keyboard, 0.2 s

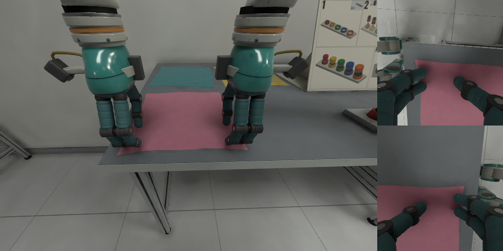R 87 173 198, 0 100 -2, 5 -2 -100, 40, tips 0 -29 145, 12 28 146, -12 28 147. L -109 172 190, 0 100 -3, -5 3 100, 39, tips 0 29 146, 12 -28 146, -12 -28 147. Base. Head 0 40. Camera 196, 0 64 77, 100 0 0

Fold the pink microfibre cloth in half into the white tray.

R> f3 L> f3
